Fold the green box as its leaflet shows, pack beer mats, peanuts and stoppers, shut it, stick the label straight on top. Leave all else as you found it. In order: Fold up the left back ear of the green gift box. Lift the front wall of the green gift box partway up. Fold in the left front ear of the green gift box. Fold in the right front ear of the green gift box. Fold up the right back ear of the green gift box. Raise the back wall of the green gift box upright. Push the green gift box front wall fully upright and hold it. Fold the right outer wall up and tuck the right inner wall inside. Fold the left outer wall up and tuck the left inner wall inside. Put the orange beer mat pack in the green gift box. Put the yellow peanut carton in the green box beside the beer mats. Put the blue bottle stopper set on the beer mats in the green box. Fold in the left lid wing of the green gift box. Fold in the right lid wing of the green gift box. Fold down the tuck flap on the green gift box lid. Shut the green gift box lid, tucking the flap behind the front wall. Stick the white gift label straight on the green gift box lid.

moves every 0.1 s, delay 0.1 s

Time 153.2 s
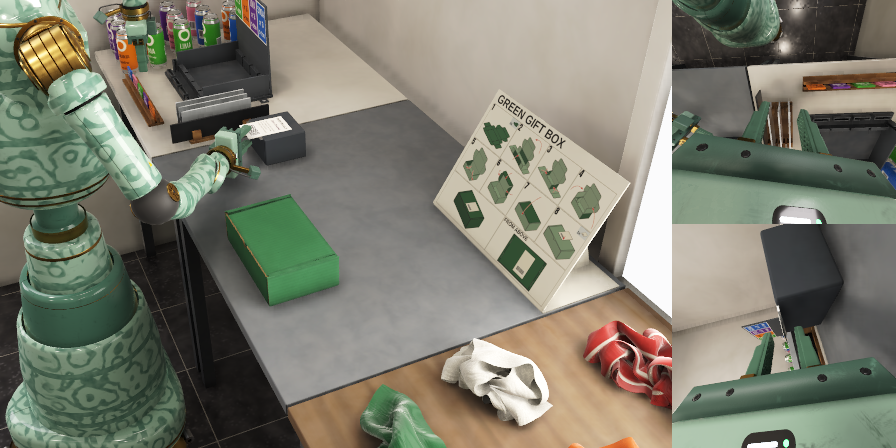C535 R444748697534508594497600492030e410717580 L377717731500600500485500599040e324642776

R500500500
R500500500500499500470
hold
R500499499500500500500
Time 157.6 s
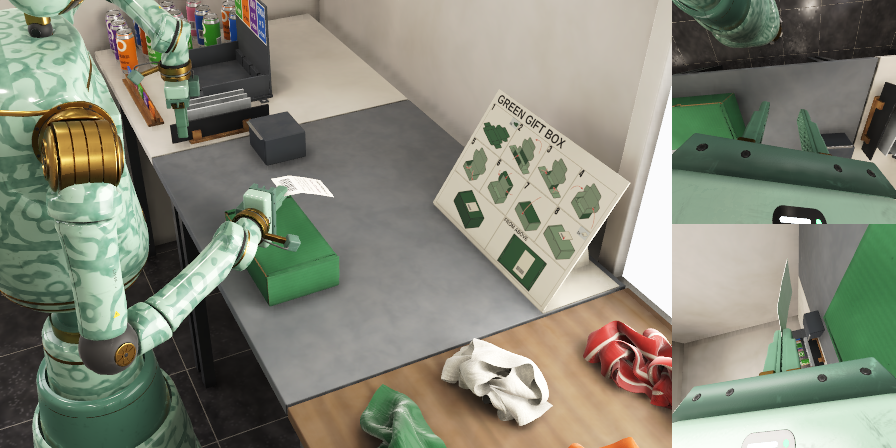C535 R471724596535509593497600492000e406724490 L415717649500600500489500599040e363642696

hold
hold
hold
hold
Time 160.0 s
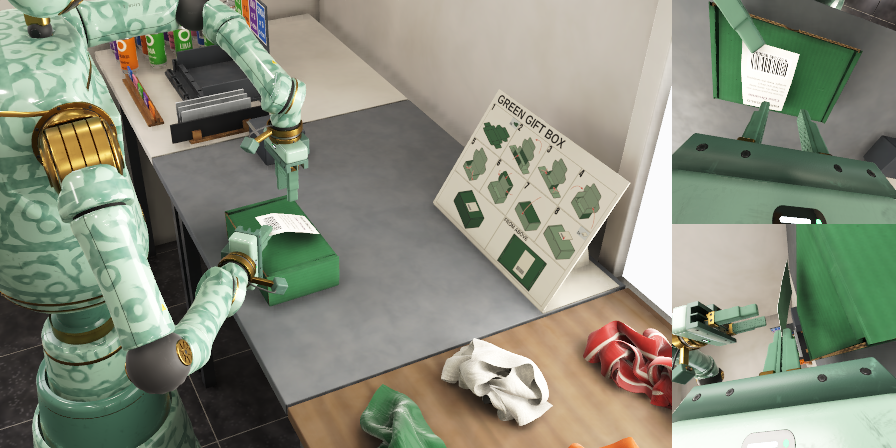C535 R464737582532508594497600492000e433707464 L474727602500600500456499590040e427648652

R497505500 L503508497
R495511499500499500500 L508516492
R494513499 L509520490
R496512499 L509519490
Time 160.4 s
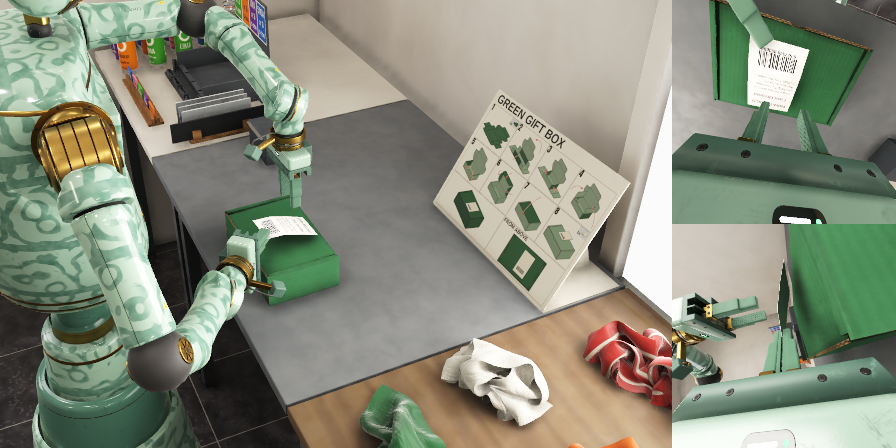C535 R462740582531508595497600492000e434707464 L476731600500600500456500590040e428650650

R497511500 L509519490
R498510500 L508519491
R499506499 L505521494
L502522497
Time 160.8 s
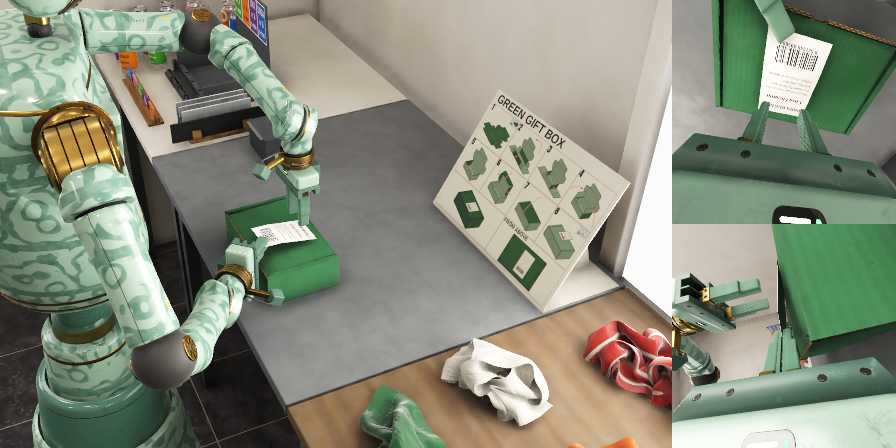C535 R462744581531508595497600492000e435708466 L479740596500600500456500590040e430657643

L500520500
L500516500
L500512500
L499509500
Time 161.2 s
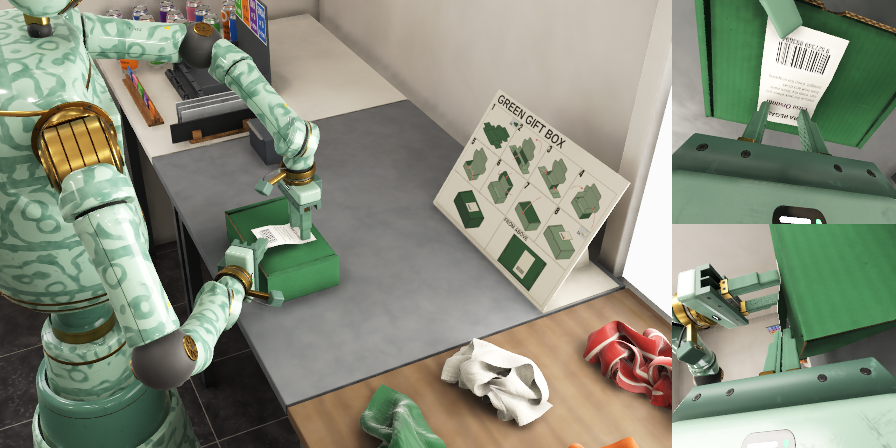C535 R462745581531509595497600492000e435708466 L479747596500600500456500590040e430663640

hold
hold
R499496500500500500518
R499493500
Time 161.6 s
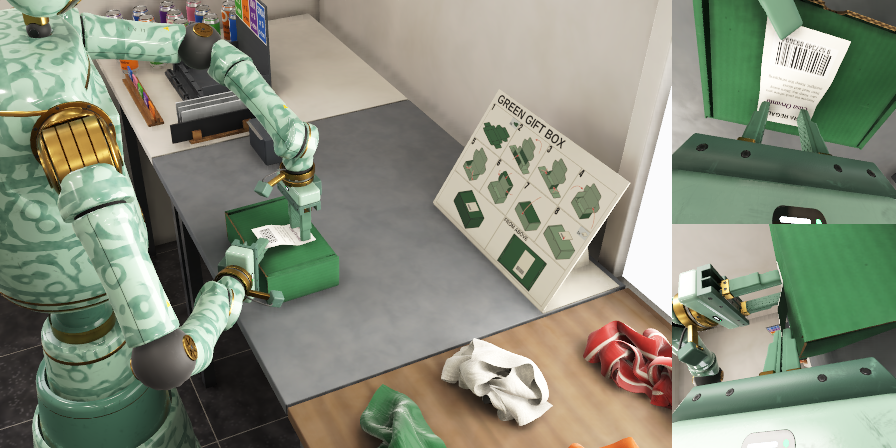C535 R462745581531509595497600492000e435708466 L479748596501600501456499590040e430663640

R499494500
R500498499
R498499492
R495500483
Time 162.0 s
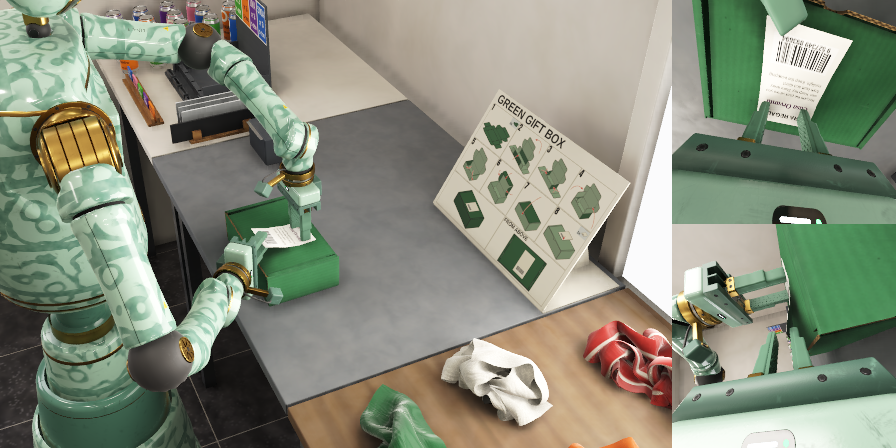C535 R461743581531509595497600492018e434707465 L479748596501600501456499590040e430663640

R494500478
R493499476 L498506500
R490492470e502477476 L494498498
R489485461500500500540 L489491496
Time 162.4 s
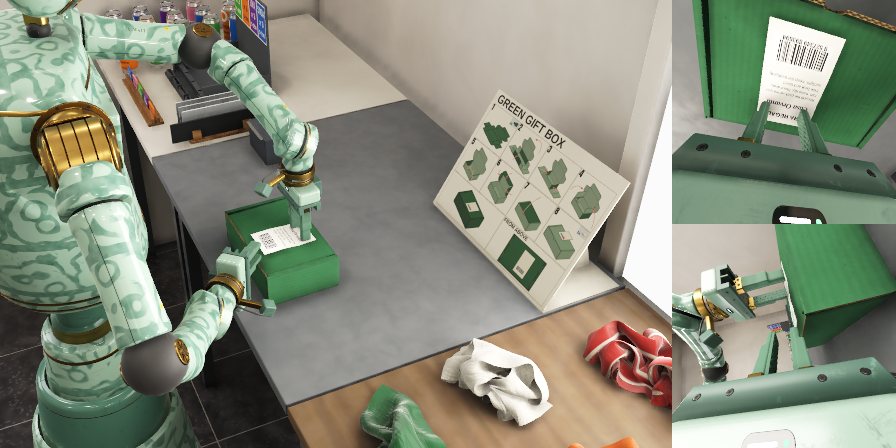C535 R458742571531509595497600492018e434702458 L479748596501600501456499590040e430663640

R494480457500500500540 L482491492
R502480456501500500540 L478498490
R514481458501500500529 L483508493
R522483460 L493513497
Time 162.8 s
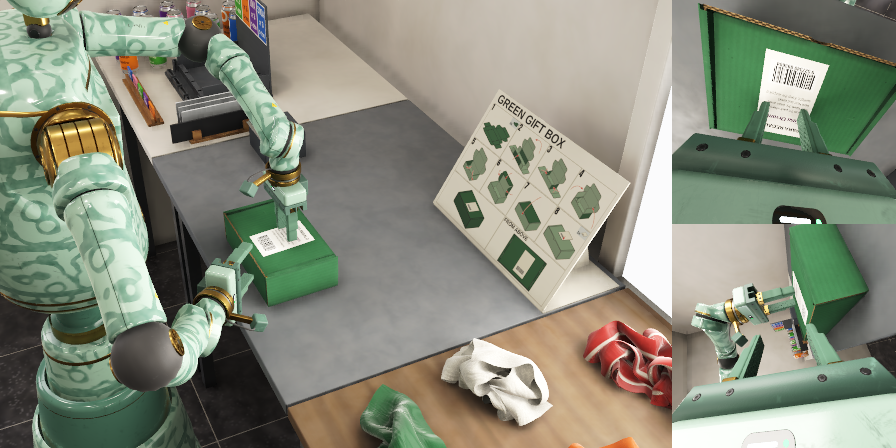C535 R457734553531509595497600492074e435687446 L472746592501600500456500590040e429661643

R526484461 L498510499
R525485464 L499504500
R517490478 L497497499499500501500
R507496492 L494490497
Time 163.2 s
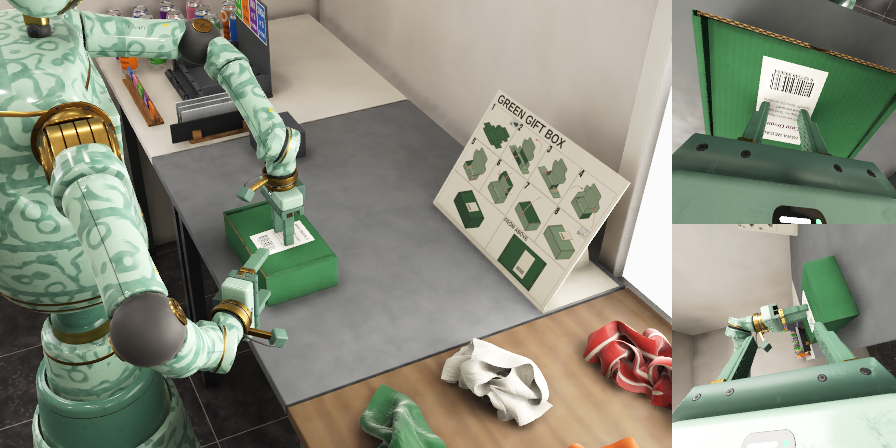C535 R467728537531509595497600491080e439669440 L471748592501600501456499590040e429662642

L487489494
L481494492
L483502492
L489508495
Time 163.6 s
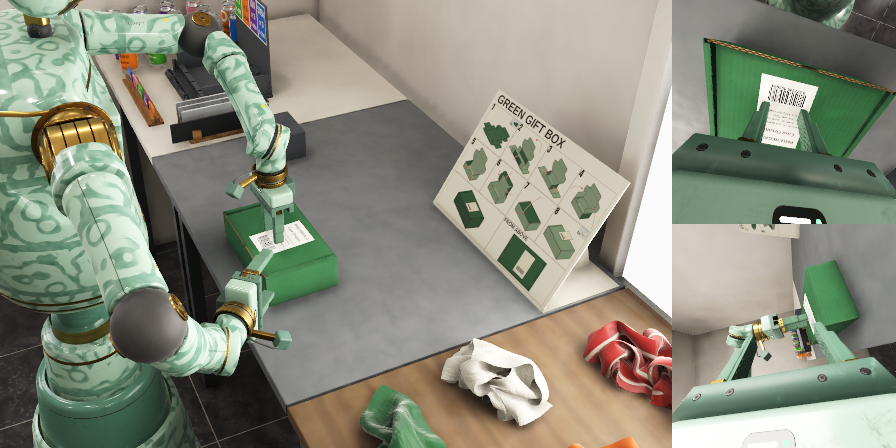C535 R468727536531509595497600492080e440667440 L465745589500600500456500590040e429659644

L494511497
L497511498
L498507499
L498502501500500500540
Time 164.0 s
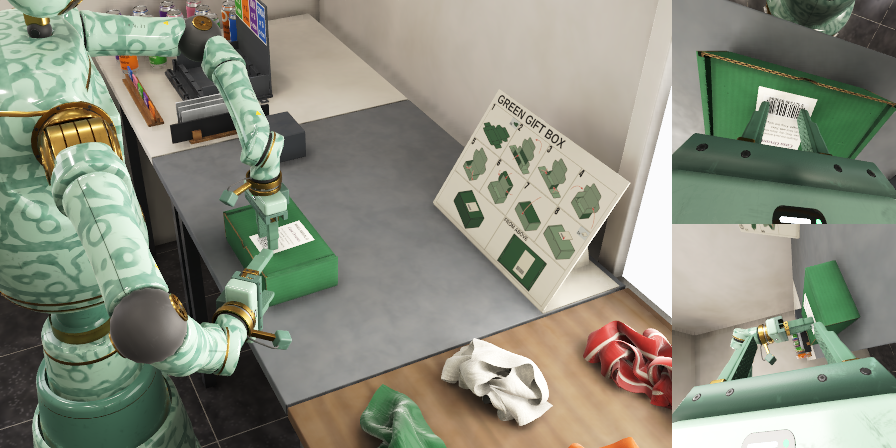C535 R467727537531509595497600492080e440667440 L464748588501600500456500590040e429661644

L496484506
L494465516e495470521
L490459530
L485466541
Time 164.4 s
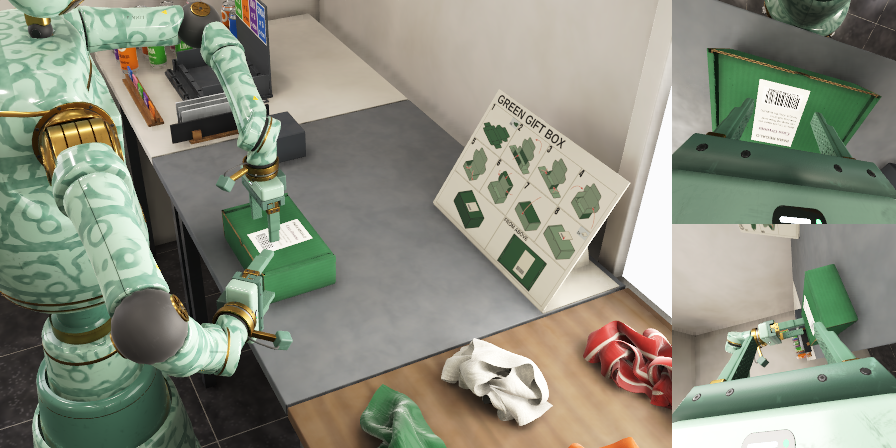C535 R468727537531509595497600492080e440668440 L462739593501600500456500590081e428655647

L484472546
L484474548
L484474548
L485475545
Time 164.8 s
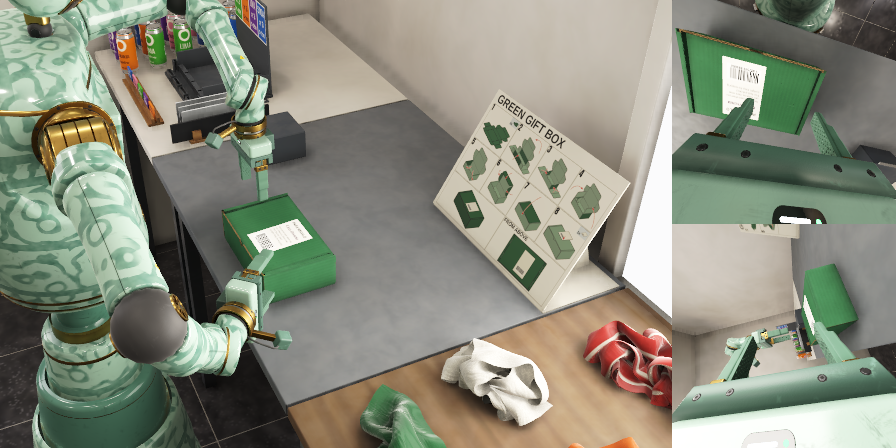C535 R468727537531509595497600492080e440668440 L456729609501600500455500590081e419644665

L490483529
hold
hold
hold
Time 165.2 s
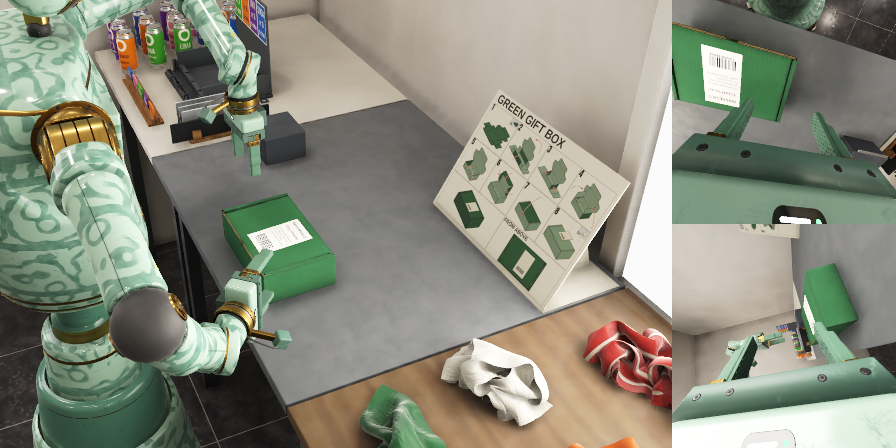C535 R468727537531509595497600492080e440668440 L452722622500600500455500590081e410639674

hold
hold
hold
hold
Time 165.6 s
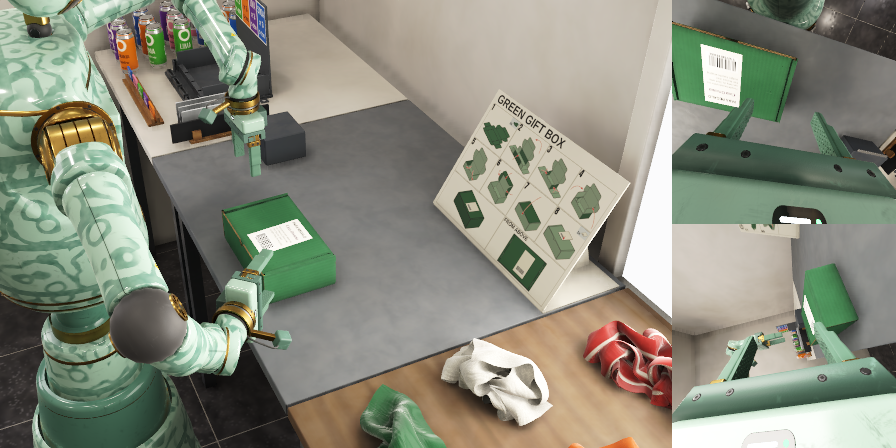C535 R468727537531509595497600492080e440668440 L452722622500600500455500590081e410639674

hold
hold
hold
hold
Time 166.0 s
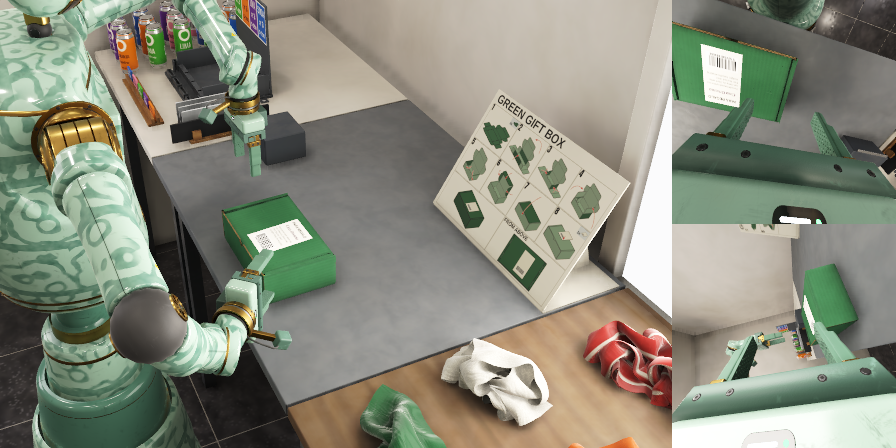C535 R468727537531509595497600492080e440668440 L452722621500600500455500590081e410639674

hold
hold
hold
hold
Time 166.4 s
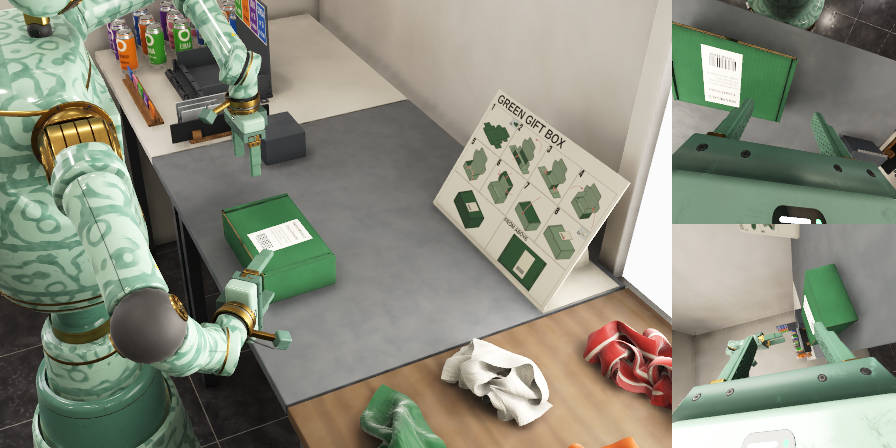C535 R468727537531509595497600492080e440668440 L452722621500600500455500590081e410639674

done
